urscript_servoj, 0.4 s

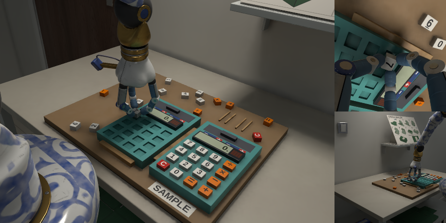R joints -28 26 -17 126 24 26 -9, 438 96 868, 8 7 -99, 100 -1 8, 20, tips 0 -17 146, 17 9 147, -15 9 146. Torso joints 534. Base. Camera 17 -328 1252, 66 51 -55, 64 -77 5
servoj([-0.4817, 0.4594, -0.3008, 2.1924, 0.4226, 0.4470, -0.1559])
rq_move(219)
set_thumb([0.000, -0.017, 0.146])
set_index([0.017, 0.009, 0.147])
set_middle([-0.015, 0.009, 0.146])
set_torso([0.534])
set_base([0.000, 0.000, 0.0000])

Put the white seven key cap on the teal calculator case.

servoj([-0.4634, 0.4633, -0.2905, 2.1983, 0.4656, 0.4345, -0.1327])
rq_move(246)
set_thumb([0.000, -0.011, 0.144])
set_index([0.008, 0.004, 0.142])
set_middle([-0.008, 0.004, 0.142])
set_base([0.000, 0.000, -0.0001])
